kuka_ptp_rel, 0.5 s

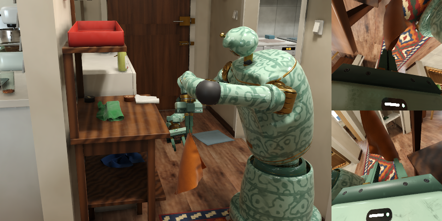R joints 45 55 -53 105 143 -50 -70, 480 -114 611, 4 96 -29, 98 -9 -18, 40. L joints 126 14 -96 111 145 -129 52, 486 73 775, 4 34 -94, -100 0 -4, 2. Torso joints 70. Base. Camera 848 1419 1324, -18 -93 -31, -98 19 0

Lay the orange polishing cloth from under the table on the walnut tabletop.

R: PTP_REL {A1 -3.75, A2 -6.93, A3 4.09, A4 -7.73, A5 5.33, A6 -8.08, A7 -12.99}
L: GRIP(0.1)
